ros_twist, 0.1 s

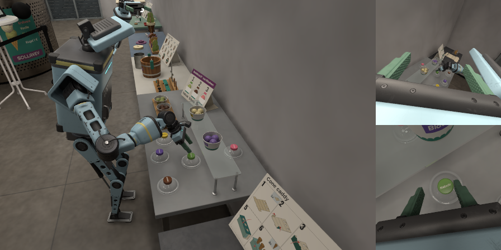R 557 -343 97, 54 -9 -84, -15 -99 1, 62. L 300 329 652, 56 -82 -8, -82 -57 10, 110. Base. Camera 491 -1305 915, 5 82 -58, 100 -6 0

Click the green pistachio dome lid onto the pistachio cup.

right_twist: {linear: {x: 0.010, y: -0.017, z: -0.004}, angular: {x: 0.00, y: 0.00, z: 0.00}}
right_gripper: {position: 0.062}
left_twist: {linear: {x: 0.000, y: 0.000, z: 0.000}, angular: {x: 0.00, y: 0.00, z: 0.00}}
left_gripper: {position: 0.110}
cmd_vel: {linear: {x: 0.000, y: 0.000}, angular: {z: 0.00}}
